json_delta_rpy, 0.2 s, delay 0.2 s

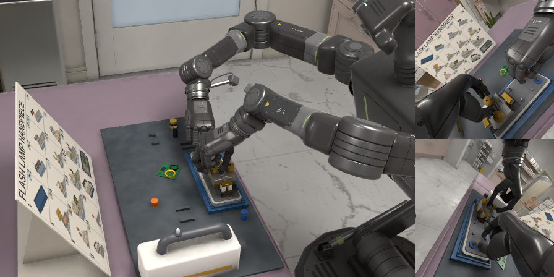R 523 -206 53, 5 26 -97, 21 94 26, 3, tips 15 34 124, 16 61 125, 6 44 74, -10 40 66, -21 39 60. L 546 -87 100, -1 0 -100, -95 30 1, 24, tips 15 -27 125, 24 -66 125, 7 -67 125, -10 -40 65, -22 -40 57. Camera 922 867 950, -28 -75 -60, -94 33 3

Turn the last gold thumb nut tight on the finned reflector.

{"right": {"position": {"x": 0.1, "y": -0.2, "z": -0.2}, "grip": 0.19, "thumb": {"thumb_x": 0.9, "thumb_y": 0.9, "thumb_z": 1.0}}, "left": {"position": {"x": -0.4, "y": -0.1, "z": 0.1}, "rotation": {"roll": 0.1, "pitch": -0.2, "yaw": 21.5}, "little": {"little_x": 0.9, "little_y": 0.0, "little_z": 0.6}}}
